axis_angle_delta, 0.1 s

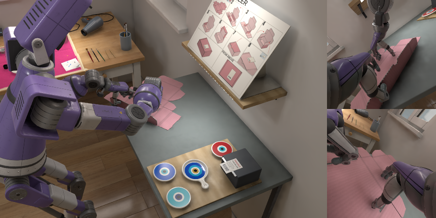R 562 124 817, 1 1 -100, 56 83 1, 79, tips 15 0 125, 21 94 125, 4 95 125, -12 94 122. L 423 166 843, 20 -1 -98, -98 4 -20, 26, tips 16 -16 108, 17 -71 106, 6 -44 72, -10 -40 64. Base. Camera 45 -1029 1891, 33 67 -66, 90 -44 0

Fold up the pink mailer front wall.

right position: -0.4 -0.3 -1.2; rotation: -0.33 0.93 -0.16 0.8; gripper: 8.2; thumb: 0.3 -0.3 -0.1; index: 0.0 -0.1 0.0; middle: 0.1 0.0 0.0; ring: 0.0 0.0 0.0
left position: 2.0 1.1 -0.3; rotation: -0.06 -1.00 0.00 3.8; gripper: 0.9; thumb: 0.1 -1.6 -0.4; index: 0.2 0.9 -0.3; middle: 0.0 0.0 -0.3; ring: 0.0 0.0 -0.3
base: 0.0 0.0 0.0
